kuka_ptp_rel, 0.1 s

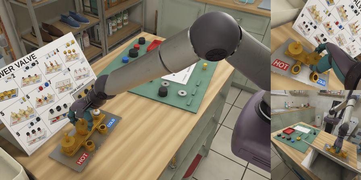R joints -51 57 -29 81 23 14 13, 618 320 918, -2 2 -100, 99 13 -1, 47, tips 18 17 125, 25 78 125, 7 79 125, -10 42 57, -22 41 52. Torso joints 742. Base. Camera 115 682 1577, 45 -62 -64, -81 -59 0

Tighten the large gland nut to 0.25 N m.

PTP_REL {A1 -2.80, A2 4.61, A3 -6.52, A4 -4.25, A5 1.08, A6 9.19, A7 12.52}
GRIP(32.2)
